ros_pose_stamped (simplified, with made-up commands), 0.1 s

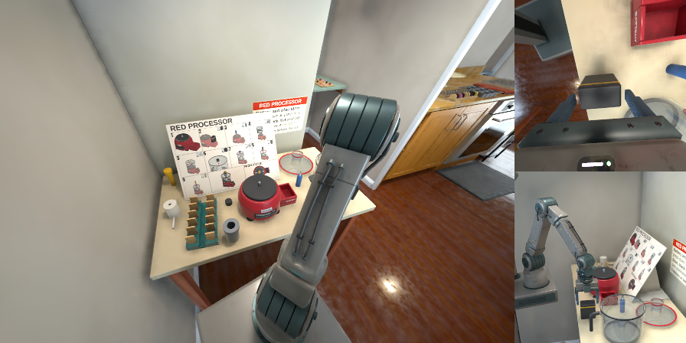R 284 -381 92, 1 0 -100, 97 -23 1, 91. Base. Camera -2 110 684, 66 -36 -66, -48 -88 0
pose: {position: {x: 0.2845, y: -0.3814, z: 0.0924}, orientation: {x: 0.784, y: 0.621, z: 0.002, w: 0.004}}
gripper: {position: 0.0910}
base: {forward: 0.0000, left: 0.0000, turn_left: 0.000}

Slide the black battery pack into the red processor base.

pose: {position: {x: 0.2841, y: -0.3812, z: 0.0749}, orientation: {x: 0.786, y: 0.618, z: 0.000, w: 0.002}}
